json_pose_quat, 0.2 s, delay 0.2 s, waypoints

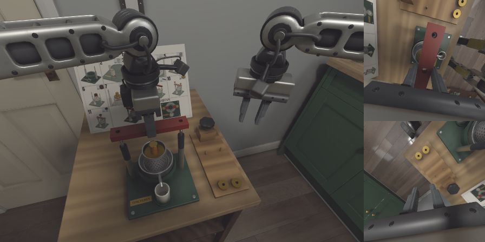R 400 -277 1017, 0 0 -100, 50 87 0, 28. L 431 -26 1020, -1 0 -100, -100 0 1, 32. Base. Camera 120 -21 1317, 71 -19 -68, -26 -97 0
{"right": {"position": [0.400, -0.277, 1.017], "rotation": [0.000, 0.259, 0.966, 0.000], "gripper": 0.028}, "left": {"position": [0.431, -0.026, 1.020], "rotation": [0.001, 0.707, -0.708, -0.004], "gripper": 0.032}, "base": [0.000, 0.000, 0.000]}

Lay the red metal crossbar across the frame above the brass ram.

{"right": {"position": [0.400, -0.276, 1.017], "rotation": [0.001, 0.260, 0.966, 0.000]}, "left": {"position": [0.430, -0.027, 1.000], "rotation": [0.001, 0.706, -0.708, -0.003], "gripper": 0.023}, "base": [-0.001, 0.000, 0.000]}
